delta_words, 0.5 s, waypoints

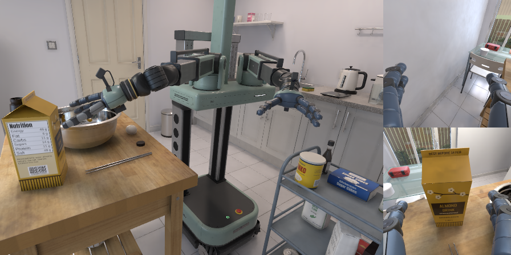R -312 197 580, -87 39 -30, -32 0 95, 126, tips 0 -75 145, 12 74 147, -12 74 146. L 278 178 598, -35 23 -91, -93 0 35, 126, tips 0 75 146, 12 -74 146, -12 -74 147. Camera 386, 2 36 93, 100 -5 0

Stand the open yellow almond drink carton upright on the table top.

done
